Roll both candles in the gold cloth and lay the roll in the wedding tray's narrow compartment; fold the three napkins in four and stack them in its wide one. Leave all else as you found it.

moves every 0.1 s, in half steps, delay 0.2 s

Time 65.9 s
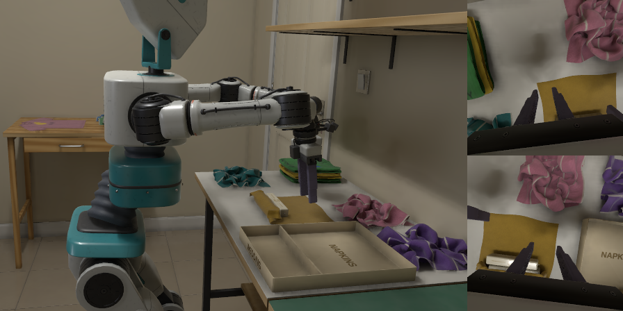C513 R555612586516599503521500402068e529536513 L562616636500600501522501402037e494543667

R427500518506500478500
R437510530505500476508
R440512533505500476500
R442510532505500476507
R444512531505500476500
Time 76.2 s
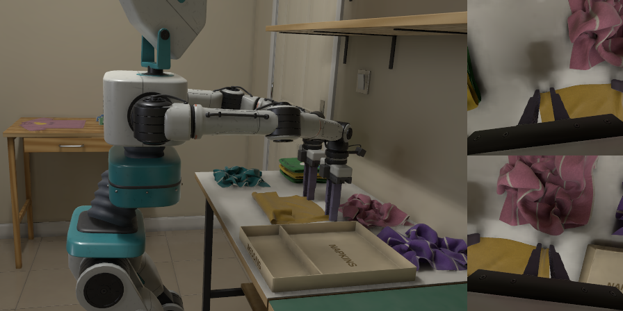C513 R576628588500600500521500402015e527547532 L566628635501600500521500402026e497550662

R499510503 L501508497498500501490
R499508503498500501497 L500508500500500500492
R499510503 L501510497
R499510503500500500495 L501510497500500500492
R499508503 L500510496
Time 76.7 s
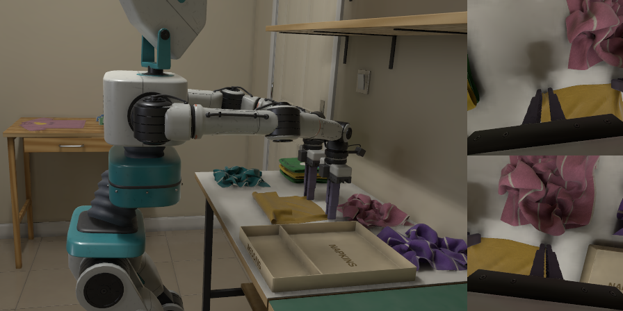C513 R576628589500600500521500402005e527547533 L567628634501600500521500402016e497550661

L500510500501500502495
hold
L500508500
hold
hold
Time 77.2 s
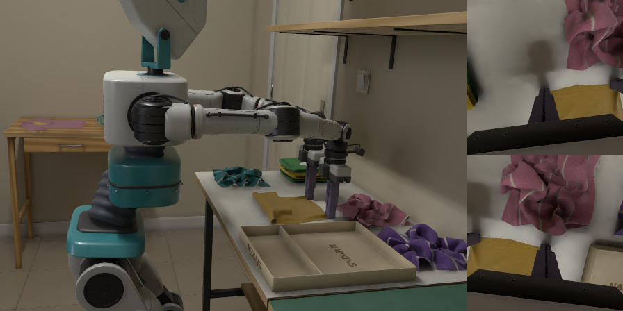C513 R576628589501600500521500402002e527547533 L567628633500600500521500402002e497551660

hold
R499498498498500496500 L497498503501500497500
R497488499499500494500 L493488503501500493500
R495478498500500491500 L493478503502500490500
R494470496502502490500 L492472501502498490500
R487464495502502490500 L485464500504498489500
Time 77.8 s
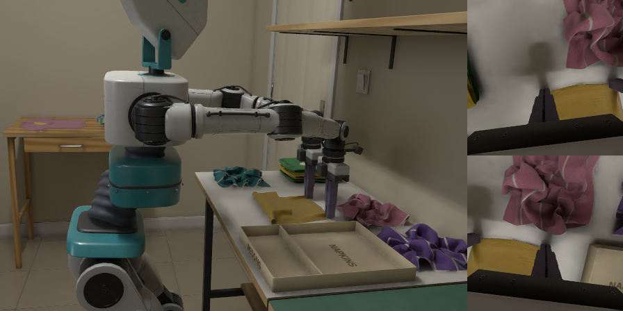C513 R575627590504600500521500402002e528546531 L566627634504600500521499402002e496550663

R482456495502500488500 L480458498504500489500
R478452494501500487500 L477452497503500488500
R477454492503500486500 L474452496503500488500e476464535
R469456489503500486500 L468456496503500486500
R460458489503500486500 L460460493504500485500
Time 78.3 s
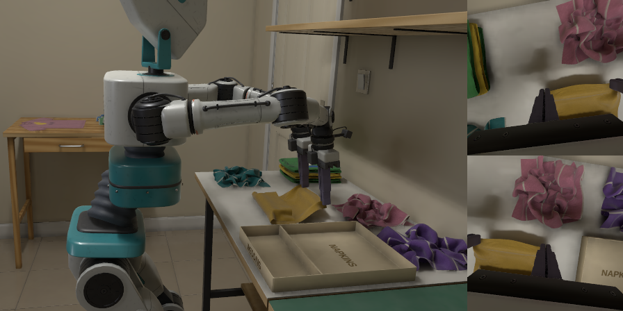C513 R570616589515599503521499402002e529536521 L561616633515599503521500402002e491544673

R458460490504500483500 L456460493504500483500
R458464488504500483500 L456462493504500483500
R458474488503500486500 L457472492504500485500
R463484490501500487500 L462482493504500489500
R465490489502500488500e492474491 L463490494502500490500
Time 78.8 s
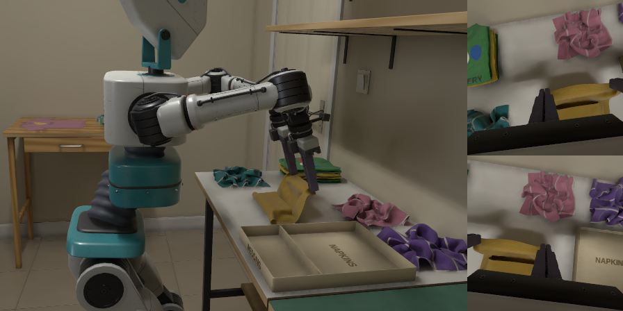C513 R560605586530595507521500402002e527525510 L550605630531595506521499402002e482536683

R463490490502500488500 L463490494504498489500
R461488491502500488500 L461490495504498489500
R463492490500502489500 L461490495504500489500
R458500490500502489500 L457500492503500488500
R451510488502500488500 L451510493504500489500
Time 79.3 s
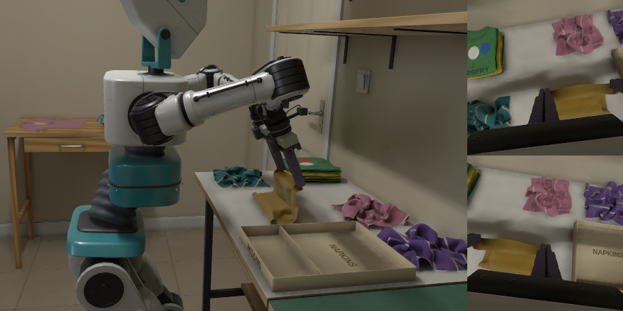C513 R548601584542590509521500402002e524518506 L539601628542590509521500402002e476534689

R449514487502500490500 L448514492502500490500
R451516487502500490500 L450516491502500490500e495500504
R458522490500500491500 L456526493503500492500e502504499
R466530491 L465532494e507516497
R470536491498500496500 L470536496501498497500e509522496
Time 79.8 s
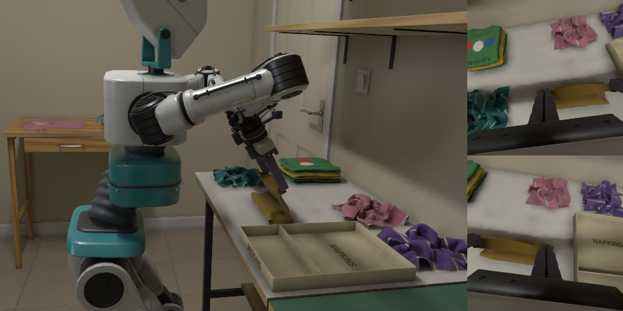C513 R536605581551585512521501402002e524517508 L526605625552585510520499402002e475535690

R473536492 L470536496503498497500
R476534495500502496500 L475534498503500497500
R482534495500502496500 L482534499503500497500
R487534495500500496500 L485534500
R487532495498500496500 L487532499503500497500
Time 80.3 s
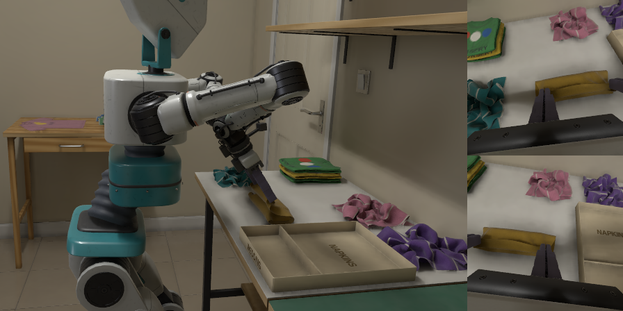C513 R529613580554583512521500402002e526521514 L520613624555583511521499402002e477540689

R491526495498500496500 L491526500502500495500
R495522498499500494500 L494522502502500495500
R497520497499500494500 L496520502502500495500
R498518496499500494500 L496518502502500495500
R499512498 L498512501503498497500
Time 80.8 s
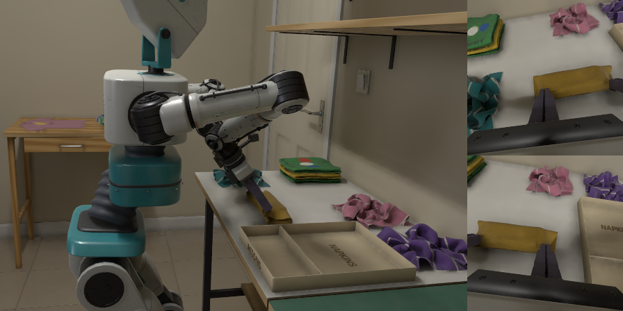C513 R527620579558580513521500402002e527527519 L517620623558580512521499402002e478546688

hold
hold
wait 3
R500502496499502503510 L499506503502500504510
R498502496497502503516 L498506501501500506516
R498502496497500503500 L498506501501500508500
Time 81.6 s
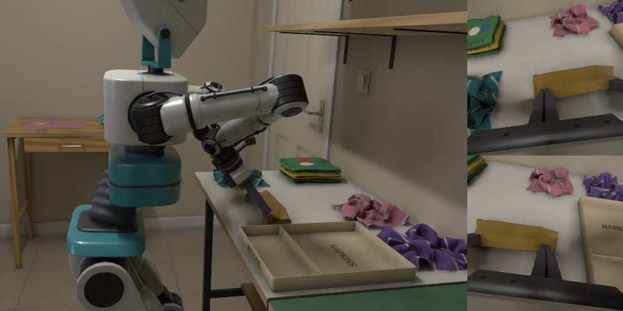C513 R526621579560579513521500402002e527529522 L517621623561578513521499402002e479549687

R498502496498500505521 L496506502501500508518
R497504497499500507500 L496504500499500507500e500488500
R496504500497500508505 L496506502499500507505e497492503
R496506500497500508500 L494506502499500507500e495498504
R495506498499500507500 L494508502499500507500e495500504
